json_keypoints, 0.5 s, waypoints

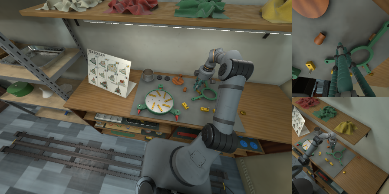R 627 -134 54, 1 0 -100, 93 -36 1, 15. Base. Camera 12 182 675, 58 11 -81, 18 -98 0
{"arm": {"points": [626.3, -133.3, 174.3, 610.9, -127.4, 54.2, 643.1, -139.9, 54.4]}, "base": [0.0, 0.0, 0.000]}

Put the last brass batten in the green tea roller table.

{"arm": {"points": [595.1, -74.2, 203.3, 587.7, -67.2, 83.3, 603.8, -79.7, 83.4]}, "base": [0.0, 0.1, 0.000]}
